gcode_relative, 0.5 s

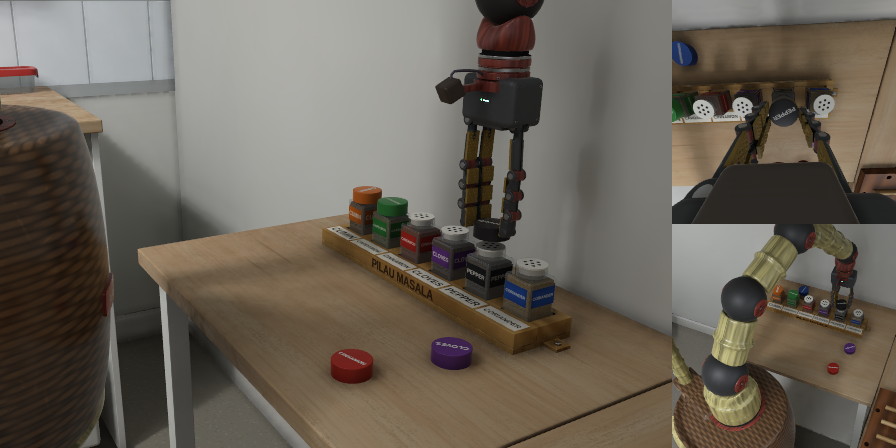R 674 105 135, 0 0 -100, 37 -93 0, 47. Base. Camera 325 -761 416, 16 94 -31, 99 -16 1

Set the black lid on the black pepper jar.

G91 G1 X0.1 Y-0.2 Z-1.5 A0.0 B0.0 C0.0 S42.7
